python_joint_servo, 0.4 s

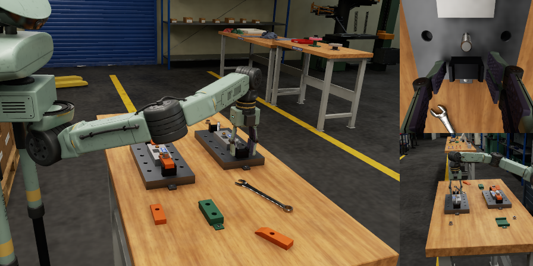R joints 31 107 -86 76 -74 98 -55, 808 91 55, 0 0 -100, 98 20 0, 56. Torso joints 595. Base. Camera 498 -1016 540, 14 93 -35, 99 -13 3
arm.servo_j([0.534, 1.866, -1.495, 1.318, -1.300, 1.713, -0.952])
arm.gripper.move(0.056)
torso.move(0.595)
base.move(0.000, 0.000, 0.000)

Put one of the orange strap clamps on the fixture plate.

arm.servo_j([0.530, 1.883, -1.483, 1.301, -1.289, 1.733, -0.968])
arm.gripper.move(0.058)
